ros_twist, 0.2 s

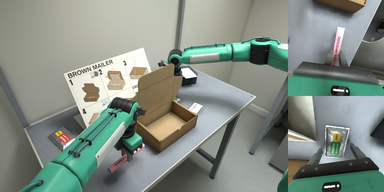R 730 -202 35, 0 0 -100, 24 -97 0, 93. L 529 247 75, 1 0 -100, -100 -7 -1, 19. Base. Camera 164 476 646, 62 -52 -59, -64 -76 0

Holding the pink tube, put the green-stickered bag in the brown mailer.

right_twist: {linear: {x: 0.002, y: -0.003, z: -0.069}, angular: {x: 0.00, y: 0.00, z: 0.00}}
right_gripper: {position: 0.093}
left_twist: {linear: {x: 0.032, y: -0.018, z: 0.113}, angular: {x: 0.00, y: 0.00, z: -0.20}}
left_gripper: {position: 0.018}
cmd_vel: {linear: {x: 0.000, y: 0.000}, angular: {z: 0.00}}
